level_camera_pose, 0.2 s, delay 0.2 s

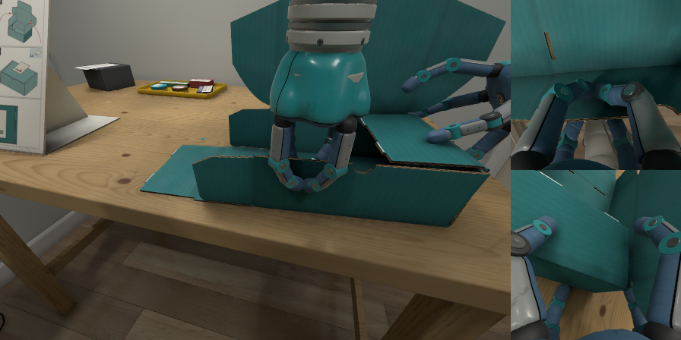R 228 112 282, -81 52 25, 37 13 92, 100, tips 0 -56 123, 55 0 123, 0 57 123, -54 0 123. L 54 140 197, 0 100 2, 85 -1 52, 1, tips 0 6 121, 7 0 122, 0 -9 122, -7 0 122. Base. Head 9 33. Camera 194, 0 55 84, 100 0 0
R557528321419552525537513592100t500500500i500500500m500500500r500500500 L513535299500600502585499552001t500500500i500500500m500500500r500500500 B500500500 E500500

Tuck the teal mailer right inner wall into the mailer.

R557529320419552525537513592083m500492501 L513537300500600501586500551000t500476482i466500467m500534469r534500467
